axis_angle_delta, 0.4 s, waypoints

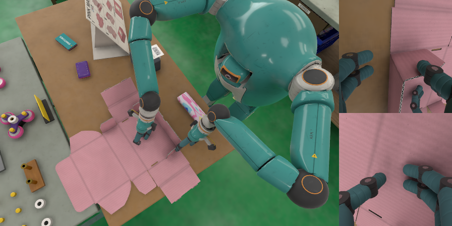R 575 10 823, 30 15 -94, -84 -43 -34, 22, tips 0 -21 145, 12 18 146, -12 18 146. L 443 135 862, 41 -5 -91, 91 7 40, 59, tips 0 38 146, 12 -38 146, -12 -38 147. Base. Camera 653 271 1678, -26 -32 -91, -84 54 5

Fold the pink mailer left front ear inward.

right position: 0.1 -0.1 -1.4; rotation: -0.71 0.28 -0.65 0.1; gripper: 3.6; thumb: 0.0 0.0 0.1; index: 0.0 1.3 0.4; middle: 0.0 1.5 0.5
left position: 0.7 -5.2 -0.3; rotation: 0.51 -0.86 0.00 2.3; gripper: 3.4; thumb: 0.0 -0.8 0.0; index: 0.0 1.5 0.0; middle: 0.0 1.6 0.0
base: 0.0 0.0 0.0
